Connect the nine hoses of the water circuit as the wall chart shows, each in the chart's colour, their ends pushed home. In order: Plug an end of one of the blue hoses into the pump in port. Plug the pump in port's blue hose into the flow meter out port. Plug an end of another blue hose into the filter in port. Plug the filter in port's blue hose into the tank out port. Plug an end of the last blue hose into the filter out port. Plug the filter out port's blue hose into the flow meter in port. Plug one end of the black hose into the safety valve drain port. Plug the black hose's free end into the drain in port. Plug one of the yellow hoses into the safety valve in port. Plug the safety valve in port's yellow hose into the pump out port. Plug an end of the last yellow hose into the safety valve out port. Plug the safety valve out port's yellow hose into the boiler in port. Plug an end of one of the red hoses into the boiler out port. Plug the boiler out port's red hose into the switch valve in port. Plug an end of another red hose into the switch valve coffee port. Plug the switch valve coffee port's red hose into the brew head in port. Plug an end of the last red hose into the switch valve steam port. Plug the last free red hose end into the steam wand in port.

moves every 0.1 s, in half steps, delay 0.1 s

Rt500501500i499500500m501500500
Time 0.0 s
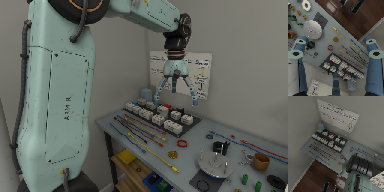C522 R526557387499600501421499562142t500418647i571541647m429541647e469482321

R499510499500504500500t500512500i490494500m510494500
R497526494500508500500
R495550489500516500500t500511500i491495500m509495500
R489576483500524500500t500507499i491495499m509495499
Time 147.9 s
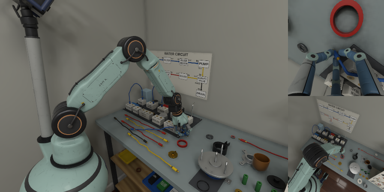C522 R554641441534594506433520572013t500487647i513508647m487508647e485513415

Rt500501499i499499499m502498499
Rt500510495i489494494m512493493
Rt500519491i480489487m521488486
Rt500523487i474486481m527485479
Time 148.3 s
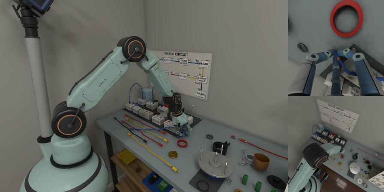C522 R554641441534594506433520572010t500488646i512506646m489506647e485513415

hold
Rt500518490i477487484m523486483
Rt500514492i481490488m519488487
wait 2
R500488500
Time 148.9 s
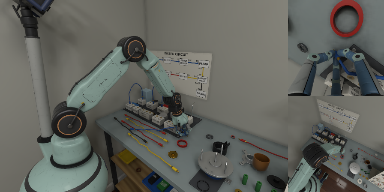C522 R554641441534594506433520572008t500490646i511506646m490506647e485513415

R497472500499500502500
R491454508492492507500
R482440519486482515500
R471438531479468524500t500515492i480490487m520488486
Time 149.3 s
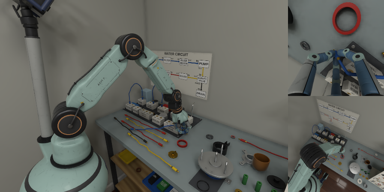C522 R553635442532595504431520570008t500490646i511506646m490506647e482509415

R460442542476456534500t500517491i477489485m522486484
R455444548477448546500t500519489i475488482m525485481
R453446550483444550500t500520488i474487481m526484480
R453446550490442555500
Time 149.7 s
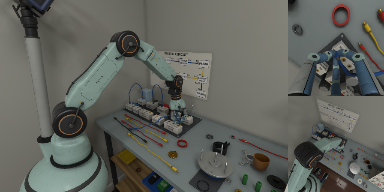C522 R545622450509600495410510543008t500490646i511506646m490506647e479508417

R452448551496440558500i474487482
R453452554504440556500
R448456561508442552500
R439464572505448539500
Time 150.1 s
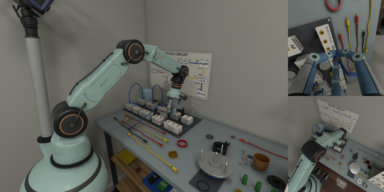C522 R533611461473595488404472499007t500490646i511506646m489506647e483517424

R431472585503452525500
R426480595500456513500
R424482598498460506500
R420482600500462503500t500517490i477489485m524486483
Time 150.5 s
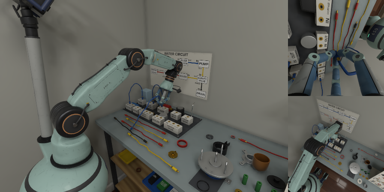C522 R518604478460589477418454465007t500490646i511506646m489506647e481526436

R421484598503464500500t500515492i480491488m521488486
R419494591508470496500t500514493i481492489m519489487
R415506586512476494500
R412518581516484495500t500515492i479491488m521488486
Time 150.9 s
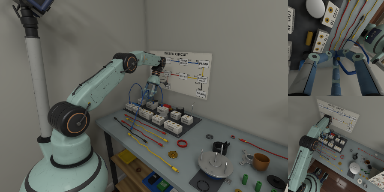C522 R501601500469590469430456443008t500490646i511506646m489506647e471531448

R407530577521490496500t500514492i481492488m520488486
R412534571522494494500i479491487m521488485
R414536568524496496500t500517490i477490485m523486483
R430536560520498498500t500519489i475488483m526485481
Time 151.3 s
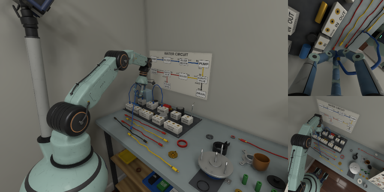C522 R481606517475594479435467431008t500490646i511507646m489506647e460528453

R451536553512498497500t500519488i474487481m527484479
R470538545
R482538539
R487536536t500513493i480492488m521488486
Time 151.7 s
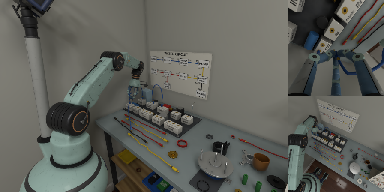C522 R470615529478597487436475428007t500490646i511506646m489506647e454531458

R488534531503502500500m520488486
R490526523i481492488
R493516515502500501500
R498506509
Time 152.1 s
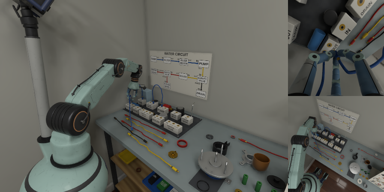C522 R467622535478597488435476428008t500490646i511507646m489506647e453541463

hold
hold
hold
R506510502501500498500t500510495i484494491m517491489
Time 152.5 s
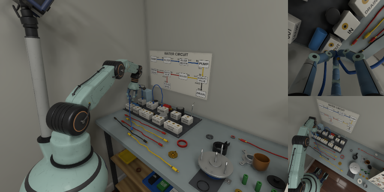C522 R467622536477597488435476428008t500490646i511507646m489506647e453543463

R511518506t500508496i486495493m515492491
R508520506t500507496i488497494m513493492
R505518504t500506497i489497495m512493493
R502512501i490498495m511494493
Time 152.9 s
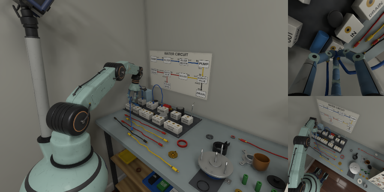C522 R468626537478597489435477427009t500489646i511507646m489507647e454546464

R499508502t500505498i490498496m511494494
R496506502i491498496m510494494
R496508502t500504498
R498506503m510495495
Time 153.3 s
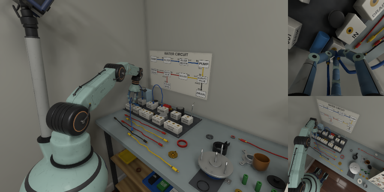C522 R468628538478597489435477427009t500489647i511508647m489507647e454547465

R501504506
R501504508
R503504510t500506497i492494496m509494495
Rt500507497i491493495m510494495
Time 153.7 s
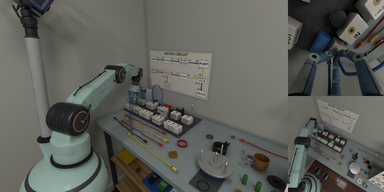C522 R468628539478597489435477427009t500490646i511508646m489507647e454550465

Rm511494494
hold
hold
Rt500509495i488492493m513493492
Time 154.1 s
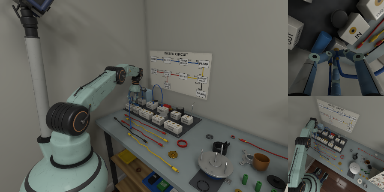C522 R468629539478597489435477427008t500490646i511508646m489506647e454552466

Rt500516491i479487486m522488485
R500508500t500521486i473483479m528484478
R500514500
R499516502i473483479
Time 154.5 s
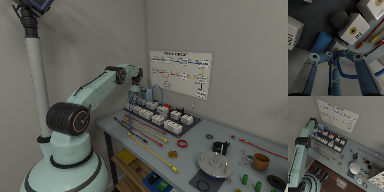C522 R468629539478597489435477427006t500491645i511508646m490505646e454552466

R499518502
R499518502
hold
hold
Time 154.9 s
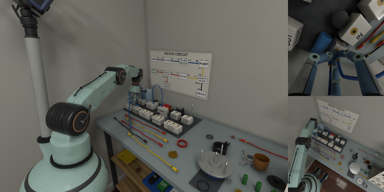C522 R468630539478597489435477427006t500492645i510508646m490505646e454552466

hold
R500506500t500518489i475483481m527485481
R500498500m526486481
Rt500512493i481487487m519490487
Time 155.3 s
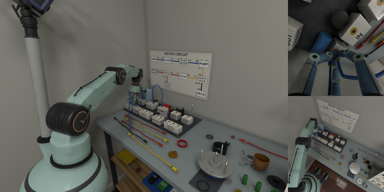C522 R468630539478597489435477427006t500492645i510508646m489505646e454552466

Rt500500498i494495496m507497496
R500498503t500492501i503500500m497503500
Rt500491502i504501501m496504501
R502500501t500492502i504501501m495504501
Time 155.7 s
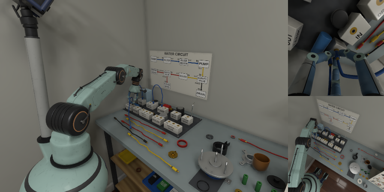C522 R468629539478597489435477427012t500487645i513509646m488506646e454552466

Rt500497501
R498496496
R495490494i500499500m499500500
R497482495i499500500m501499500
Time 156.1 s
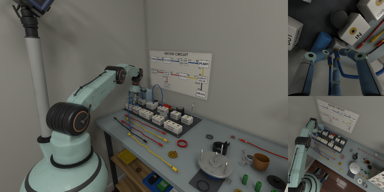C522 R468629539478597489435477427020t500482647i515509647m484510647e454551466

R500478497
R500484500
hold
hold
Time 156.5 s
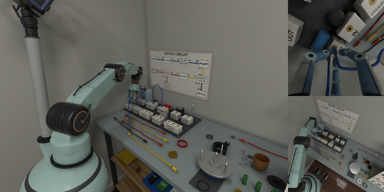C522 R468625539478597489435477427019t500482647i515509647m485509647e453548465

Rt500505500i495497500m505497500
hold
Rt500505500i495497500m505497500
Rt500505500i495497500m506497500
Ri499499500m505497500
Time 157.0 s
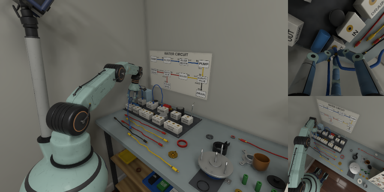C522 R468625539478597489435477427010t500487647i511507647m489506647e453548465

Rt500504498i495497497m505497497
Rt500508496i490493494m510494494
R500506500
R500508503
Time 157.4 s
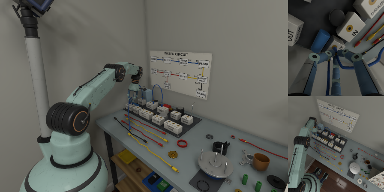C522 R468625538478597489435477427006t500489647i510506647m491506647e453548465

R500516503
R500524503
R500530500
R500534500
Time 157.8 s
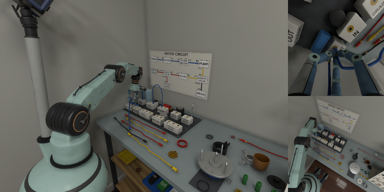C522 R468626539478597489435477427006t500490646i509507647m491506647e453549465

R499530502
Ri491493496
hold
hold
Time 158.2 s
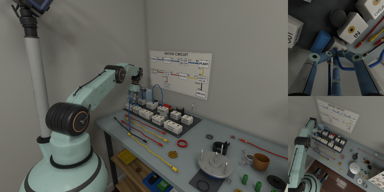C522 R468628539478597489435477427006t500490646i509507647m491506647e454550465

R499530502
R499536502
hold
R497532500
R497516500
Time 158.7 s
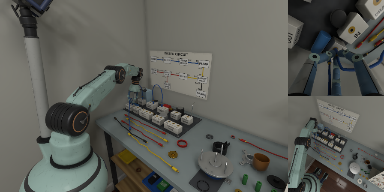C522 R468628539478597490435477427006t500490646i509508647m491507647e454551465

R497500500m509493496
R497498500t500502499i495495497m505496497
Rt500496500i502500499m498501499
R500500500t500491500i507503499m493504499
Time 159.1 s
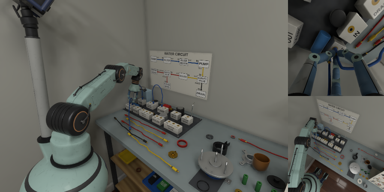C522 R468627539478597489435476427006t500489647i509507647m491506647e453549465

Rt500491500i508504500m492505500
Ri508504500m493504500
Rt500498500i504502500
Ri501500500
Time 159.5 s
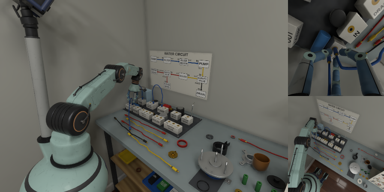C522 R468627539478597489435477427022t500480647i516510647m484509647e453549465

R502496501
R505478504
R509456505
R512446504
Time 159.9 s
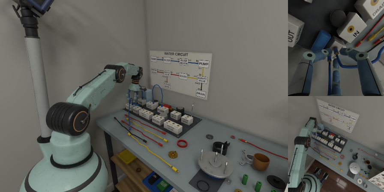C522 R468625539478597489435477427024t500480647i517510646m483510646e454549465

R512448504
R508468503
hold
hold
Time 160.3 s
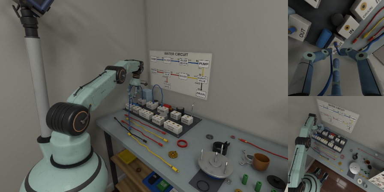C522 R471615540478597489435477427024t500480647i517510646m482510646e454551465

R505498487496502499500
R512494471491504495500
R522490449485508493500
R529488431480512490500
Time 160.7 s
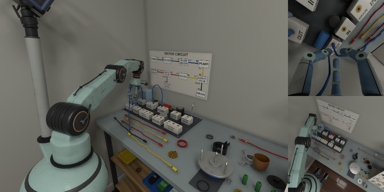C522 R472614537479597486434475429024t500480647i517510646m482510646e455548464

R530490419479514488500
R531496415480514487500
R530498412481512485500
R528500413482512484500
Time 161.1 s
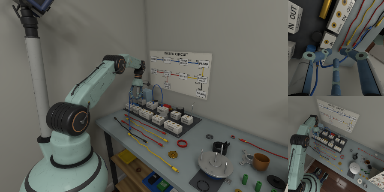C522 R478613520485595474425471440024t500480647i517510646m482510646e456533458

R516502411482508484500
R500506409481504485500
R479514407480498487500
R460520408479494488500
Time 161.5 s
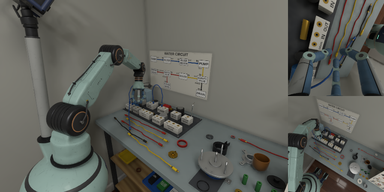C522 R482613500493592462418473449024t500480647i517510646m482510646e455520450

R450522408477490490500
R447522408477486490500t500499500i501501500m499500500
R451528429482486491500
R458534457486488492500
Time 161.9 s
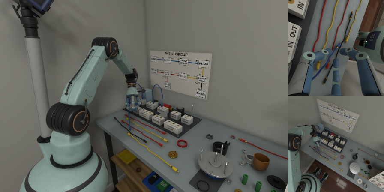C522 R473618480504585448420472447025t500480647i517510646m482510646e449511446

R473542486491492495500
R485548506
R494550508
R498544503
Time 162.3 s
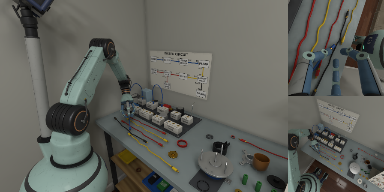C522 R466626474511581443422471445026t500479647i518511647m482510646e446514449

R500534500
R500522500
R500512500
hold
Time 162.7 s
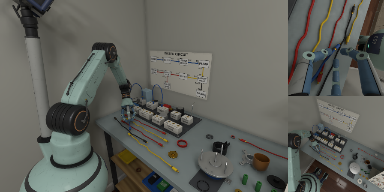C522 R466634475510581443422471445026t500479647i518511647m482510646e447518453

hold
hold
R502508504
R502516507
R501520508
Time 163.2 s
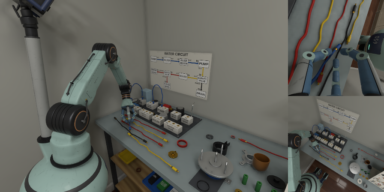C522 R466635475510582443422471445026t500479647i518511647m482510646e447519453

R501520508
hold
hold
R500500500t500505500i496498500m504498500
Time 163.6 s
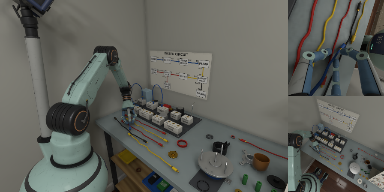C522 R467639477510581443422471445026t500479647i518511647m482510646e447522455

hold
Rt500505500i496497500m504498500
Rt500505500i496497500m504498500
Rt500505500i496497500m504498500
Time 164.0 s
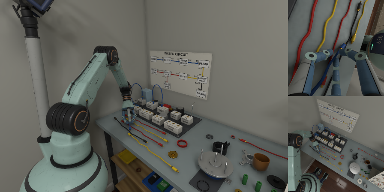C522 R467639477510581443422471445018t500484647i515509647m485509646e447522455

Rt500505500i496498500m504498500
Rt500505500i495498500m504497500
Rt500505500i495498500m504497500
Rt500505500i495497500m504497500
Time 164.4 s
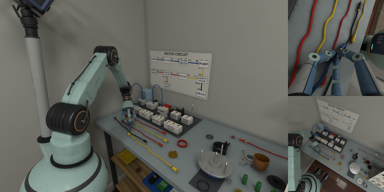C522 R467639477510581443422471445008t500489647i511506647m489507647e447522455

Rt500506499i495497499m505497499
Rt500507499i495497500m506496499
Rt500503498i494496499m502498498
Rm502498498
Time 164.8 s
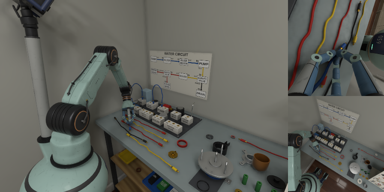C522 R467639477510582443422471445004t500491649i507505648m490507648e447522455

Rt500508496i494496496m507495496
Rt500515493i488492491m516491491
Rt500520490i481488486m523487486
Rt500521488i478486483m526485483
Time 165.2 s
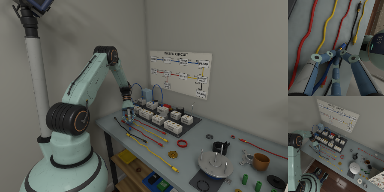C522 R467639477510581443422471445003t500492648i505504648m489506648e447522455

hold
Rm525485483
hold
hold
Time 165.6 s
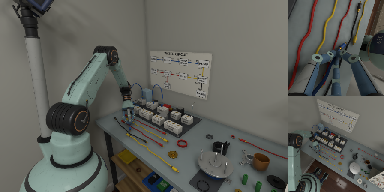C522 R467639477510581443422471445002t500493648i505504647m489507648e447522455

R497492508504502501500
R491484518510504500500
R484472530521508499500
R476462540534514499500
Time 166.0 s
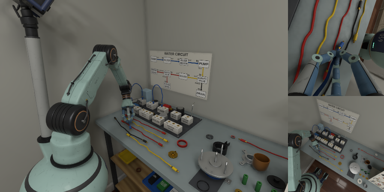C522 R465636479509584447421474445001t500493648i505503647m489507648e447520454

R470458542548520497500
R465462539555526495500
R459468536555532495500
R455476536551538497500
